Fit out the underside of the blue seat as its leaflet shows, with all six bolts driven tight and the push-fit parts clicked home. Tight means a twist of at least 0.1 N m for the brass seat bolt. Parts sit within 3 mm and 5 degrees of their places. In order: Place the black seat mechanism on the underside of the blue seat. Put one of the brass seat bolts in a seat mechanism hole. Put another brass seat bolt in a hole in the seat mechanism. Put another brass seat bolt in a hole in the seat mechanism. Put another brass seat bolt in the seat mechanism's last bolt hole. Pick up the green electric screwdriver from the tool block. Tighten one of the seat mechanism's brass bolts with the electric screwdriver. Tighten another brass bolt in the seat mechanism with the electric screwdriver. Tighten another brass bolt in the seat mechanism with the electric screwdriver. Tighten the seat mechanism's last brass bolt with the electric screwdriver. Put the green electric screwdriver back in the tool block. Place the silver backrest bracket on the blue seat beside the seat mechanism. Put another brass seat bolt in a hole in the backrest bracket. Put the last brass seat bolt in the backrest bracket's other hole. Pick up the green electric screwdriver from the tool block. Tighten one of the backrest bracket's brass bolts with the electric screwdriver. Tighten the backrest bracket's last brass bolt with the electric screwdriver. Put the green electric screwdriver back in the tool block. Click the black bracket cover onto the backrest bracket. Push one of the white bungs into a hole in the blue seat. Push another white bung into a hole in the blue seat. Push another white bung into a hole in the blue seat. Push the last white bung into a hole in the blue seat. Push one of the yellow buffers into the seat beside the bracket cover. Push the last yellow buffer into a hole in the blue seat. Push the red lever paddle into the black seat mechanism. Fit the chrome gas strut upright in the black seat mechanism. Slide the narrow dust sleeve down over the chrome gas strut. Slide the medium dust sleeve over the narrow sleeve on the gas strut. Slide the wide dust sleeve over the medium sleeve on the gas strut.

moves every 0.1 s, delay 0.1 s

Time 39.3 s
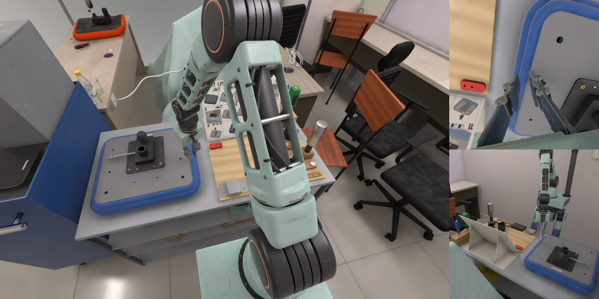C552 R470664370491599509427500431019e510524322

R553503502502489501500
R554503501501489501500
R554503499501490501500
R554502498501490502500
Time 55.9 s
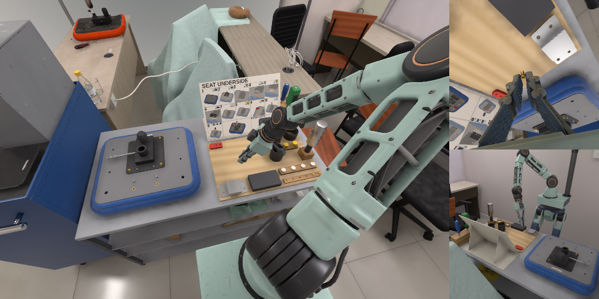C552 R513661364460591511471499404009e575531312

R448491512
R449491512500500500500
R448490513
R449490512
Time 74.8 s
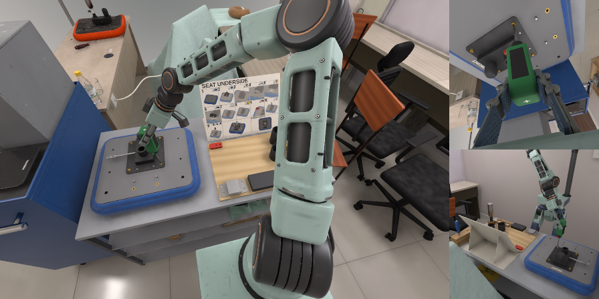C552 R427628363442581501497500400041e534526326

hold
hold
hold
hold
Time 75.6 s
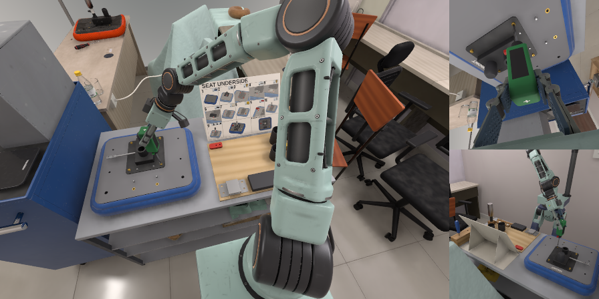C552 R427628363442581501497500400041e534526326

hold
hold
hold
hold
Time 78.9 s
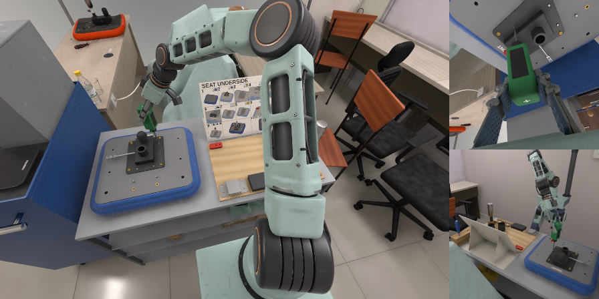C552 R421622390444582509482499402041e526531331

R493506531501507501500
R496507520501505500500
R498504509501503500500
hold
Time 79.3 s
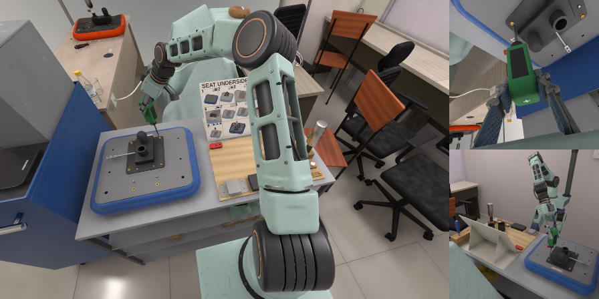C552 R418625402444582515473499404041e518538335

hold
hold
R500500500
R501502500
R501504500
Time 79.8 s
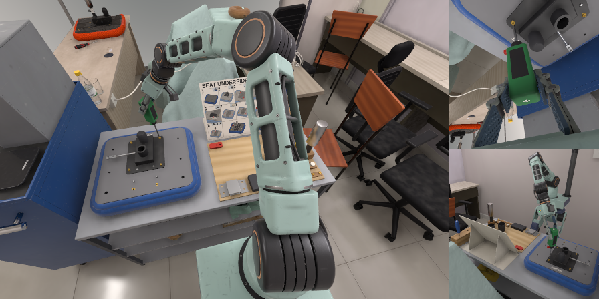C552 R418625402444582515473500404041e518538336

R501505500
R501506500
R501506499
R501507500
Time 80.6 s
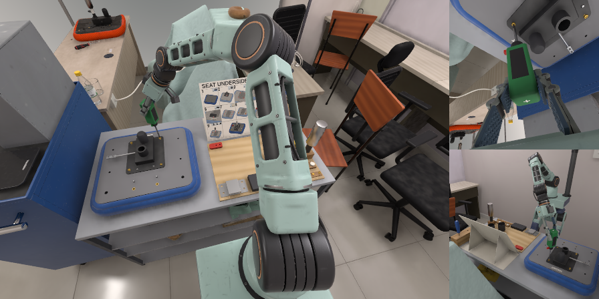C552 R418627403444581515473500404041e518539337

hold
hold
hold
hold
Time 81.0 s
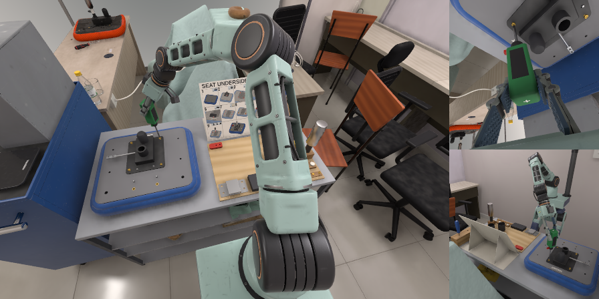C552 R418627403444581515473500404041e518539337

R500507500500501500500
hold
hold
R500507500
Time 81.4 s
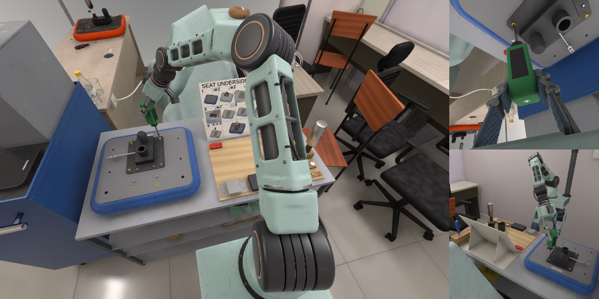C552 R418628403444581516472500404041e518539336

hold
hold
R500507500
hold
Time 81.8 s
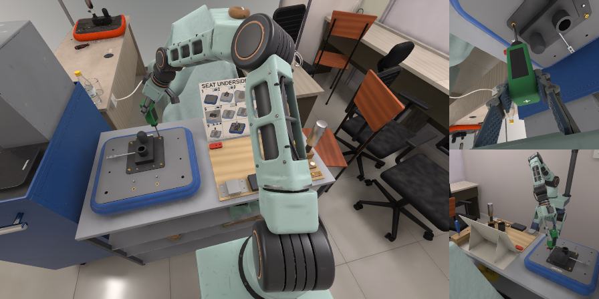C552 R418628403444581516472499404041e518539337

hold
R500508500
hold
hold
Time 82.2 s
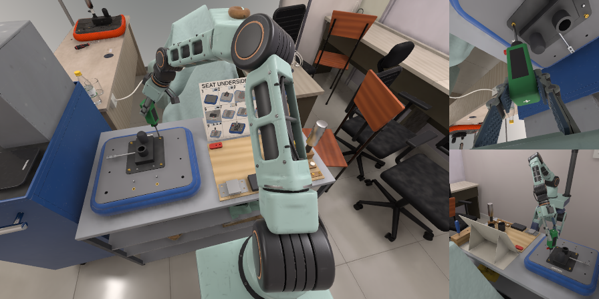C552 R418628403444581516472499404041e518539337

R500507500
hold
hold
R500507500
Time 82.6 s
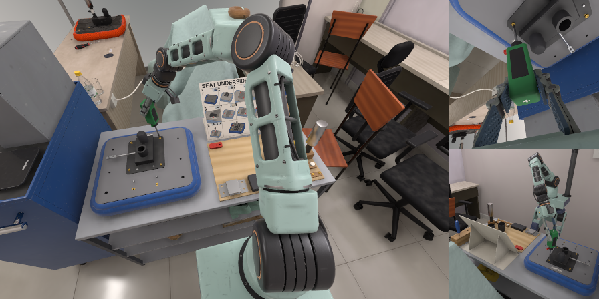C552 R418628403444581516472499404041e518539337

hold
hold
R500508500
hold
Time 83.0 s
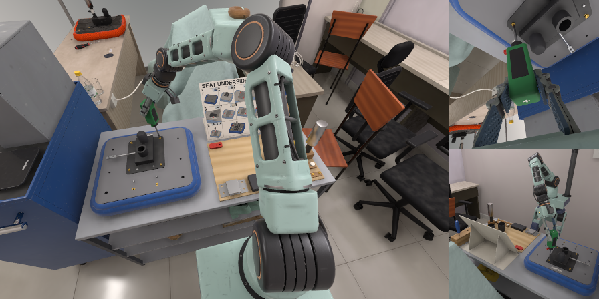C552 R418628403444581516472499404041e518539337

hold
R500507500500500499500
hold
hold
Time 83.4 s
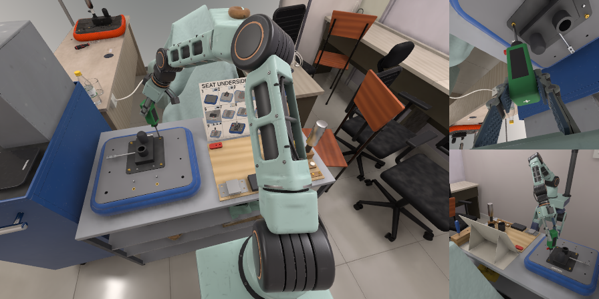C552 R418628403444581516472499404041e518539337

R501507499
hold
R501508500
hold
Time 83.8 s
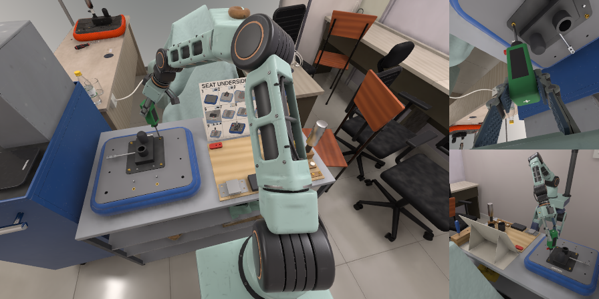C552 R418628402444581516472500404041e518539337

hold
hold
hold
hold
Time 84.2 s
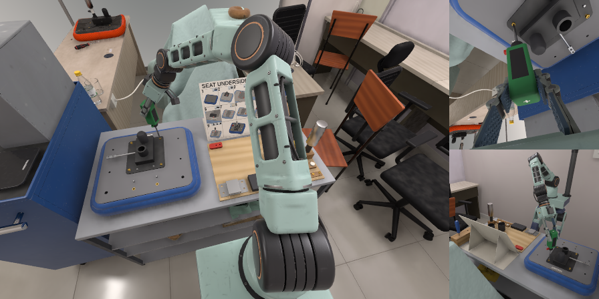C552 R418629403444581516472499404041e518540337

R501507500500501499500
hold
hold
hold
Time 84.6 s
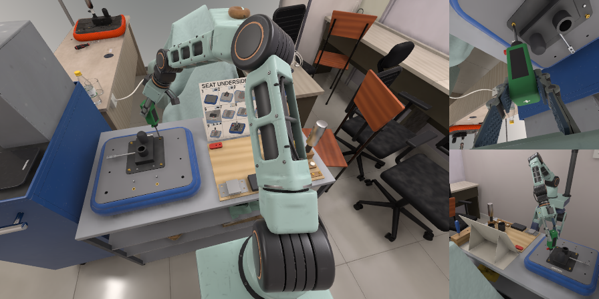C552 R418629403444581516472500404041e518540337

hold
hold
R501508500
hold
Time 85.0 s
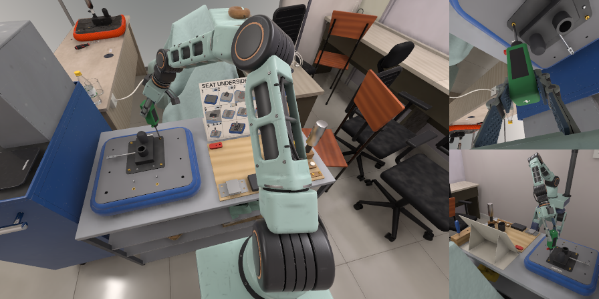C552 R418629402444581515474500404041e518540337

hold
hold
R501507500
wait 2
R501505500500500499500
R501503500500498499500
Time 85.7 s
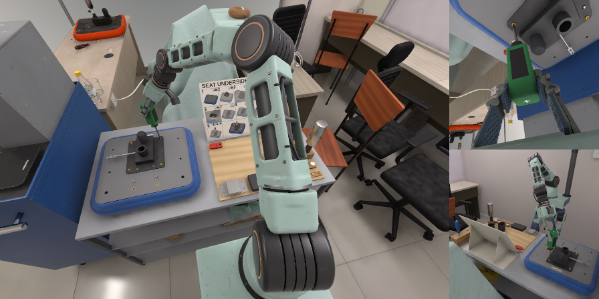C552 R418629402444581515474500404041e518540337

R501500500500498499500
R501497500500498499500
R501490500
R501484500
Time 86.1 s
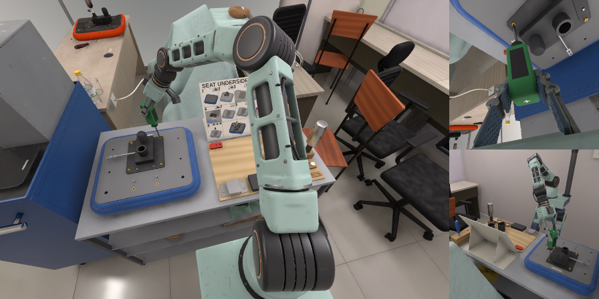C552 R419628402444582514476500403041e519540337

R500487499
hold
hold
hold
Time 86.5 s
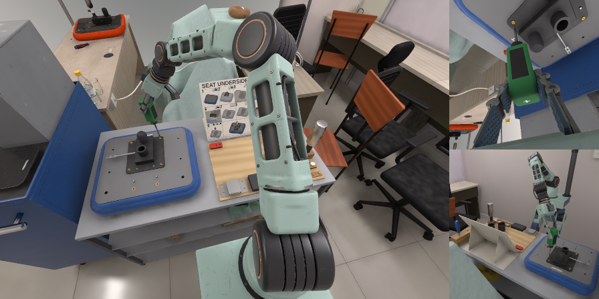C552 R418625402444582514476500403041e519538336

R497483500
R493468499
R482459495500500500500
R469461491500501500500
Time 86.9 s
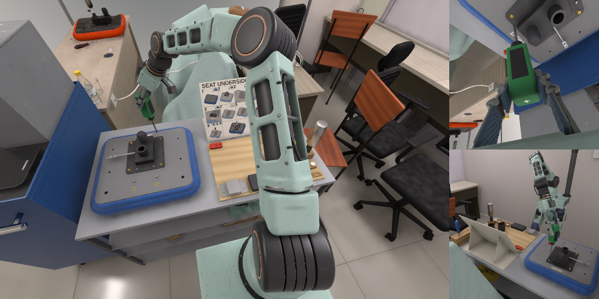C552 R415614401444582513476500403041e516535333

R457468489
R452480488500501501500
R452499489500501501500
R456516490500502501500
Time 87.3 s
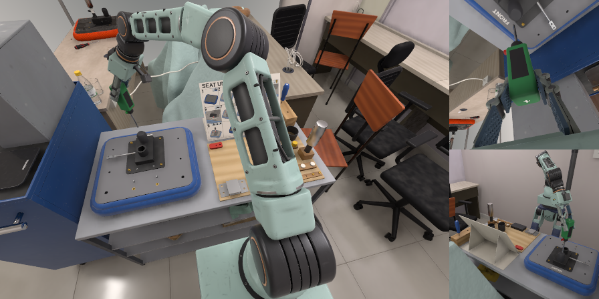C552 R395606396444582514475499403041e501537331

R467532492
R482540495
R493537498
R499528500500501500500
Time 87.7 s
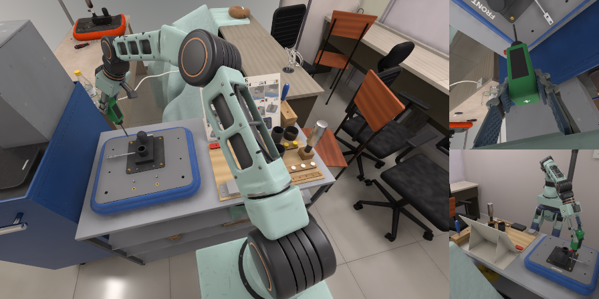C552 R385621394444582515474499404041e493544332

R501514500
R501504500
hold
hold
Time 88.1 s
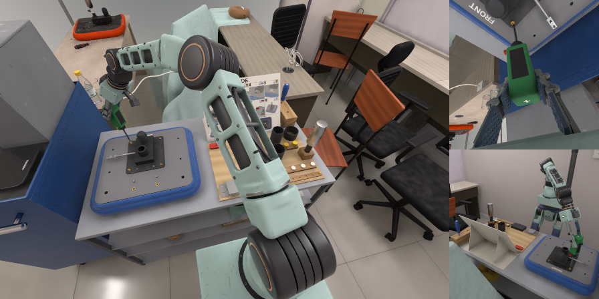C552 R385625394444582515473499404041e493546333

hold
R501501500
R501504501
R501506501
R501506500
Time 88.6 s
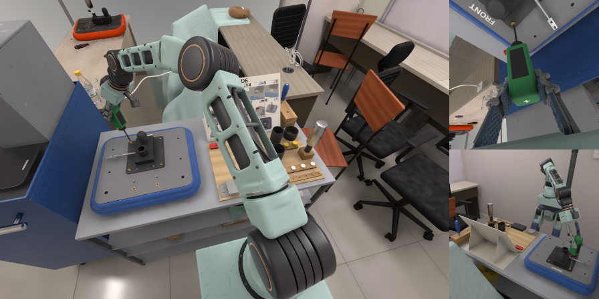C552 R385627394444582515473499404041e493547333

R501506499
R501506499
R501508500
R500509500
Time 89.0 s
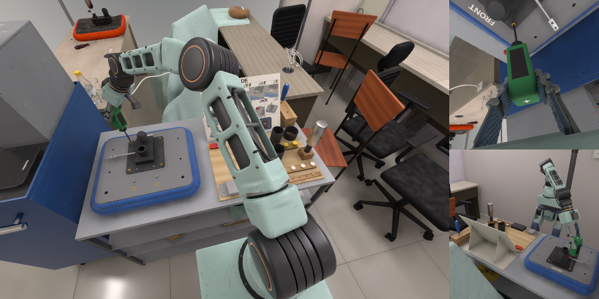C552 R385628394444581515473499404041e493547334

hold
hold
hold
hold
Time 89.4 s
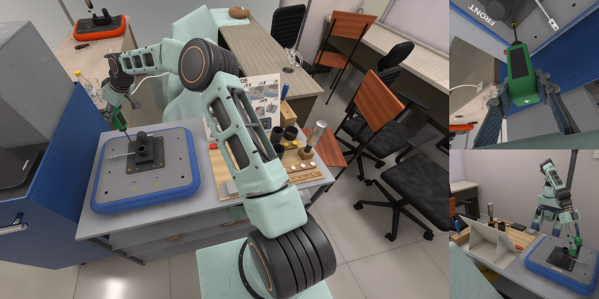C552 R385628395444581515473499404041e492547334

hold
hold
hold
hold
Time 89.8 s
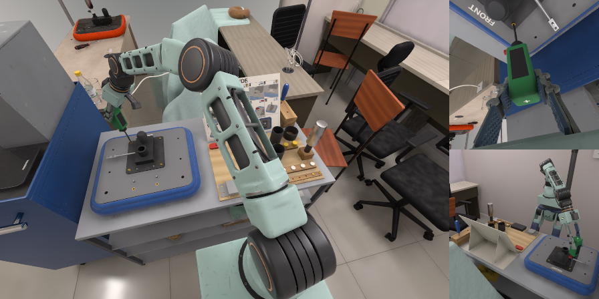C552 R385628395444581515473499404041e492547334

hold
R501509500
hold
hold
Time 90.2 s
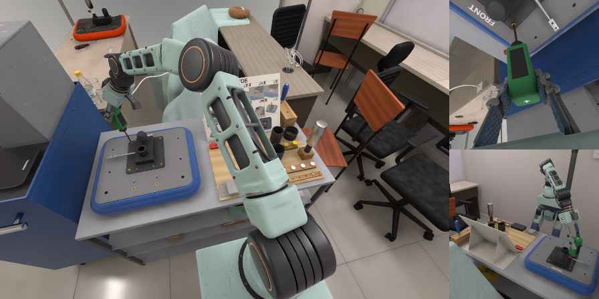C552 R385628395444581515473499404041e493547334

R500508500
hold
hold
R500508500
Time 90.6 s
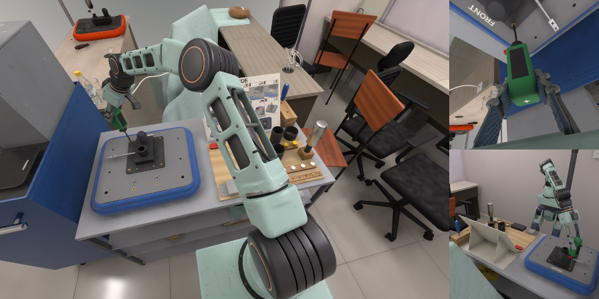C552 R385628395444581515473499404041e492547334

R500509500
hold
hold
hold
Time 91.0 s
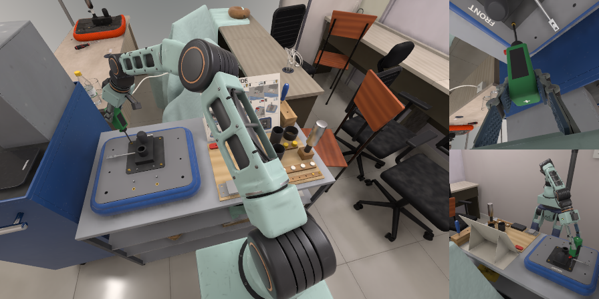C552 R385628395444581515473499404041e492548334

hold
hold
hold
R501508499500501500500
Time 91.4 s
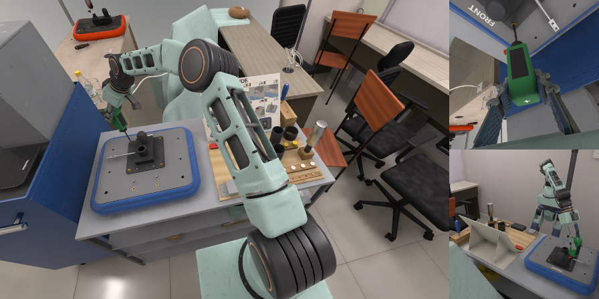C552 R385629395444581515473499404041e492548334

hold
R500508500500500499500
hold
R500509500
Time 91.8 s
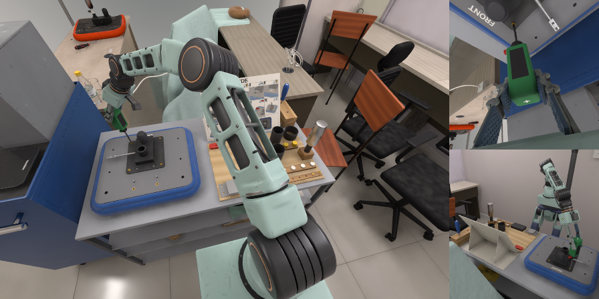C552 R385629395444581516472499404041e492547334

hold
hold
hold
R501508500
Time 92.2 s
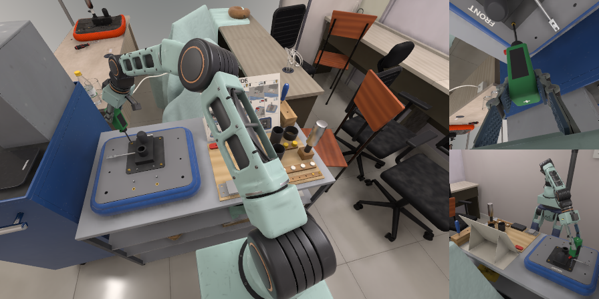C552 R385629394444581516472499404041e492547334

hold
hold
R501509500
hold
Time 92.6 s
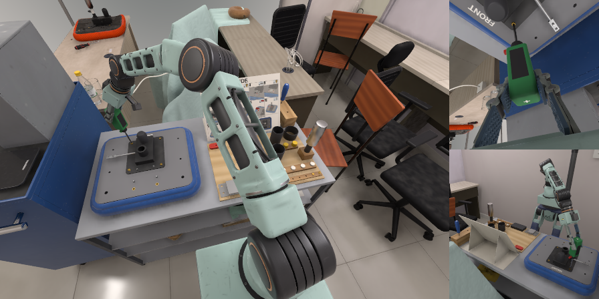C552 R385629394444581515473500404041e493547334

hold
hold
hold
hold
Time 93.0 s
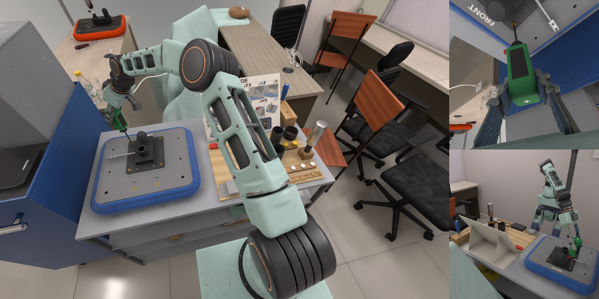C552 R385629394443581515474500403041e493548334

hold
R501506501499501499500
R501504501499499499500
R501502500500498499500
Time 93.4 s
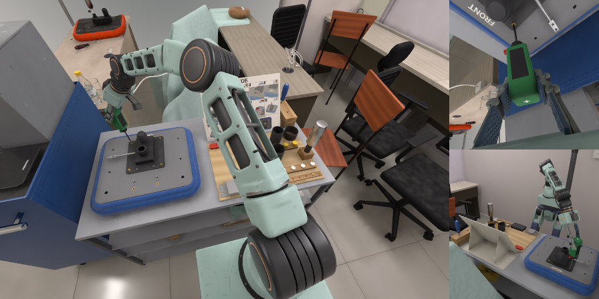C552 R385629394443581514475499403041e493548335

R501498500500498499500
R501491500
R501485500
R500486499
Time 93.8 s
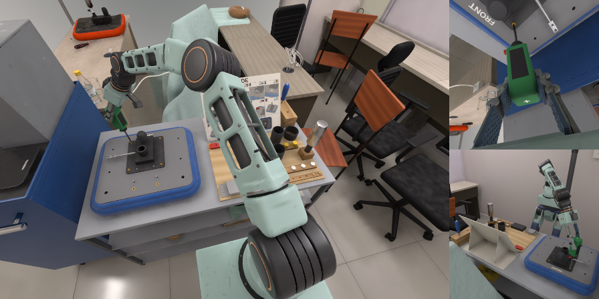C552 R386626394444582513477499403041e494547334

hold
hold
hold
R504493489500498500500
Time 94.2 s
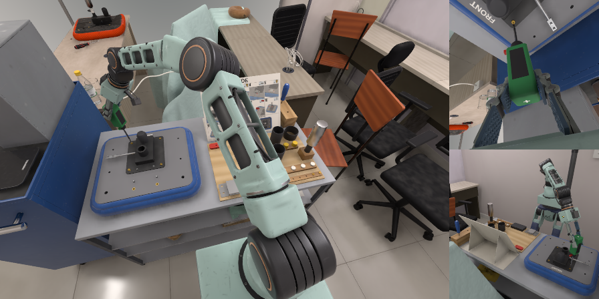C552 R385625394444582513477499403041e493547334

R506488476500496500500
R509486462500494500500
R511489454500493500500
R513493449500492500500
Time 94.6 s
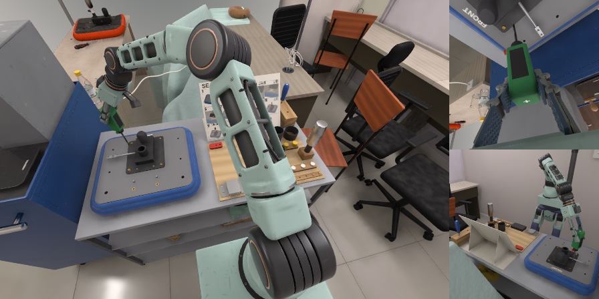C552 R389621379443581509484500401041e501536329

R513495450500492500500
R512501452499492500500
R510506458499493500500
R507512471499495500500
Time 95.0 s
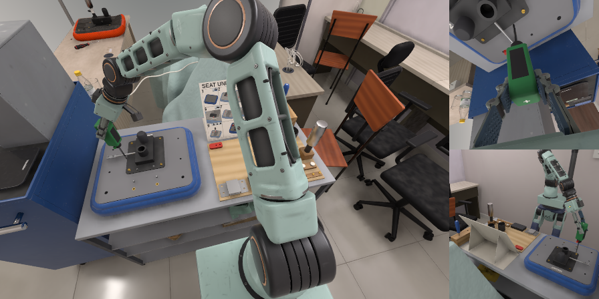C552 R394621359441581503495500400041e508527324

R504515483499496499500
R502510494
R500503499500499500500
hold
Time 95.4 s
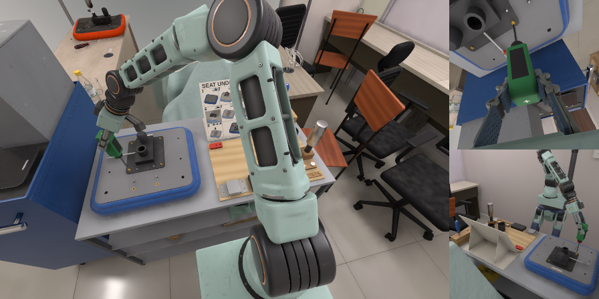C552 R395625355442581501498500400041e508528325

hold
hold
R500501500
R500504500
R500506500
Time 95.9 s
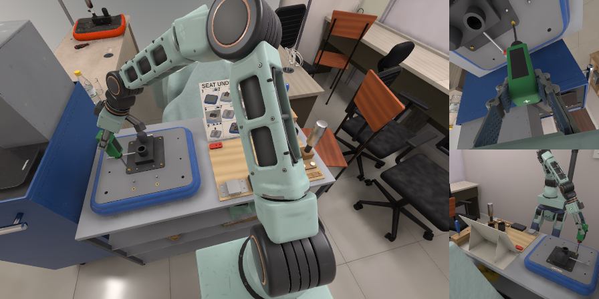C552 R395626355442581501498500400041e508528325

R500506500
R500506499
R500507500
hold
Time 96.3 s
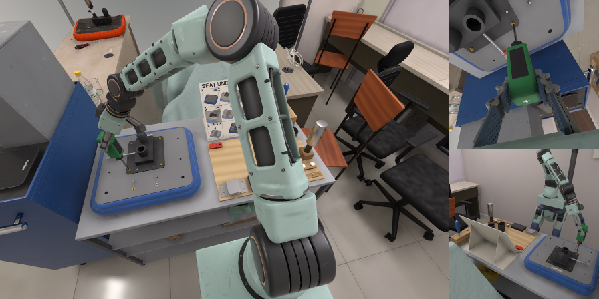C552 R394627355442581501498500400041e507529326

R501506500
hold
hold
R500506500
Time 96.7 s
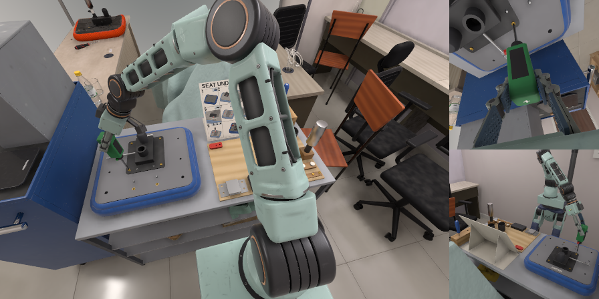C552 R395627355441581501498500400041e508529326

hold
R500506500
hold
hold
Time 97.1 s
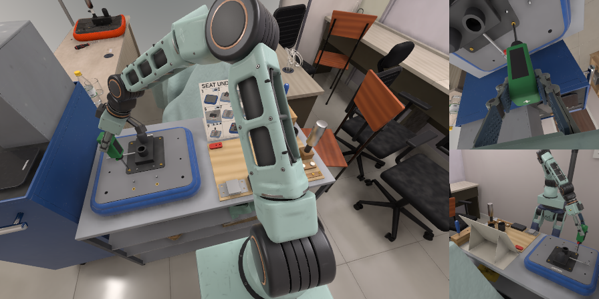C552 R395628355441581501498500400041e507529326

R500506500
hold
R500506500
hold
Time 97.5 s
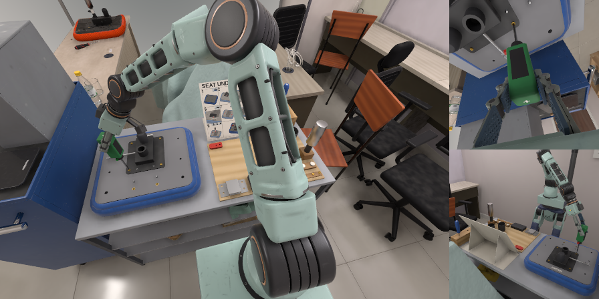C552 R395628355442581501498500400041e507529326

hold
R500506500
hold
hold
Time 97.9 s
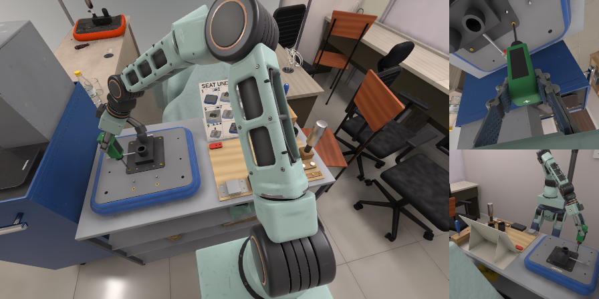C552 R394628355442581501498500400041e507529326

R501506500
hold
R500506500
R500507500
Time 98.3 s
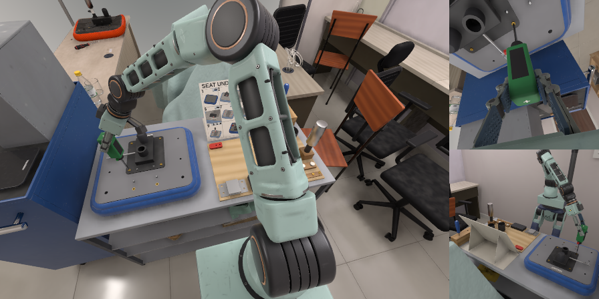C552 R395628355441581501498500400041e507529327

hold
R500506500500501500500
R500506500
hold
